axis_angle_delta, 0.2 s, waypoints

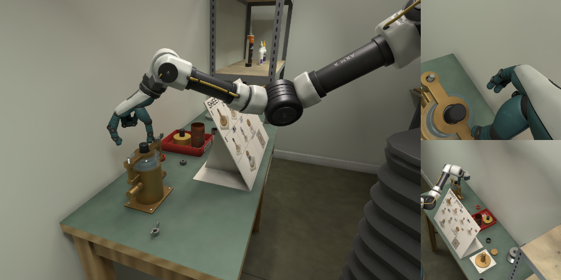R 569 -522 169, 0 0 -100, 95 -30 0, 67, tips 19 4 124, 23 86 125, 6 87 125, -10 40 66, -22 39 60. Base. Camera 607 100 434, -36 -83 -41, -92 40 1

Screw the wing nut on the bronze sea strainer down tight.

position: -0.1 2.2 3.0; rotation: -0.67 0.15 0.73 0.6; gripper: 5.4; thumb: -0.4 -0.1 0.0; index: 0.0 -1.2 0.0; middle: 0.0 -1.8 0.0; ring: 0.0 0.0 0.0; little: 0.0 0.0 0.0
base: 0.0 0.0 0.0
